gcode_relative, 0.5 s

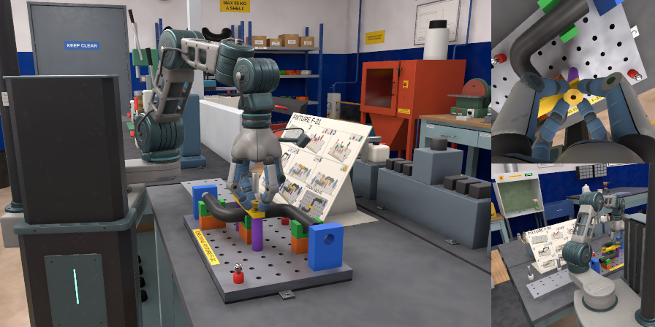R -257 -405 135, 1 0 -100, -44 90 0, 24, tips 0 -22 156, 22 0 156, 0 22 156, -21 0 156. Base. Camera -1079 -319 401, 97 -7 -22, -8 -100 -1

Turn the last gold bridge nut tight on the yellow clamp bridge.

G91 G1 X-0.8 Y0.5 Z0.7 A0.1 B0.2 C-57.8 S9.7
M100 (thumb) 0.0 -3.2 0.9
M100 (index) 3.3 0.0 1.3
M100 (middle) 0.0 3.2 1.0
M100 (ring) -2.7 0.0 1.7
